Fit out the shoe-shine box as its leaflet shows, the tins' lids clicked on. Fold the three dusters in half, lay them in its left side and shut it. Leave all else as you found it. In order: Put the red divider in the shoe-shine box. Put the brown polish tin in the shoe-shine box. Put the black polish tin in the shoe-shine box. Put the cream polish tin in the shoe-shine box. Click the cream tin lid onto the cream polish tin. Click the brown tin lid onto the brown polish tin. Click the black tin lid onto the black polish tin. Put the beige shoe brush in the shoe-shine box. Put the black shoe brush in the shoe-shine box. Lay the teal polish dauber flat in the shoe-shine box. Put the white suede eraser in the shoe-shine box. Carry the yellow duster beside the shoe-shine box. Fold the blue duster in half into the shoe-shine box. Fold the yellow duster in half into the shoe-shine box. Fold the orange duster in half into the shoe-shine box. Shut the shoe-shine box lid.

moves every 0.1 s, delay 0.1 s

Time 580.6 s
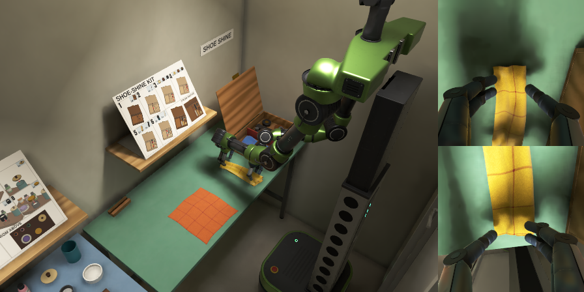C541 R555834579501600502561498579048t500467646i512532647m488532647e652764590 L518834608496600505561498579048t500533645i512468646m488468646e568757531

hold
hold
hold
hold
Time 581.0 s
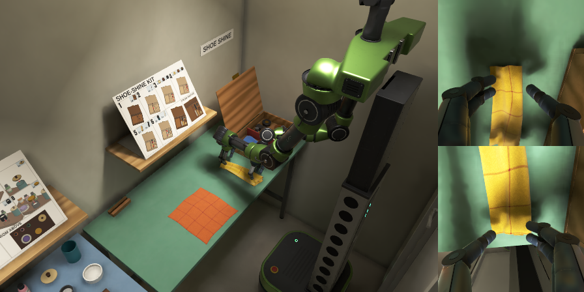C541 R556834580500600500561500579050t500466646i512533647m488533647e653764590 L519834609495600503561500579050t500534645i512467646m488467646e568757532

hold
R499506500501500500500t500503500i500498500m500498500 L498505499497500498500t500498500i500502500m500502500
R497512501502500499500t500512497i500491498m500491498 L495512498495500497500t500490498i500507499m500507499
R497517501t500504499i500497499m500497499 L495516499495500497500t500495500i500505500m500505500
R498517501t500512497i500490498m500490498 L497517499t500496500i500504500m500504500
